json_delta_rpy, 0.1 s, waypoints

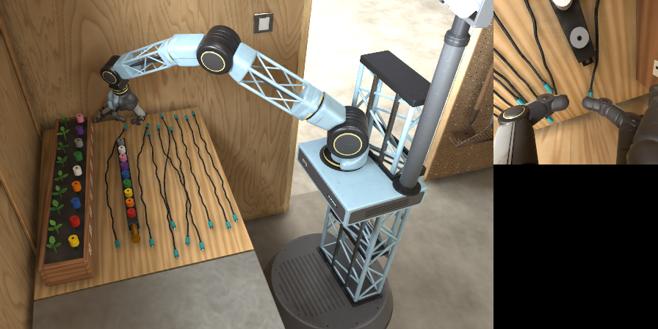R 715 -584 956, -6 -19 -98, 85 -53 5, 21, tips 0 -23 158, 30 125 157, 0 21 160, -30 125 157. Base. Camera 822 1015 2073, -28 -70 -66, -93 36 2

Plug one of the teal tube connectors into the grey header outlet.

{"arm": {"position": {"x": 1.2, "y": -18.0, "z": -4.9}, "grip": 0.24, "thumb": {"thumb_x": 0.0, "thumb_y": -8.7, "thumb_z": 0.0}, "index": {"index_x": 0.0, "index_y": 0.1, "index_z": -0.1}, "middle": {"middle_x": 0.0, "middle_y": 8.9, "middle_z": 0.0}, "ring": {"ring_x": 0.0, "ring_y": -0.8, "ring_z": 0.4}}}
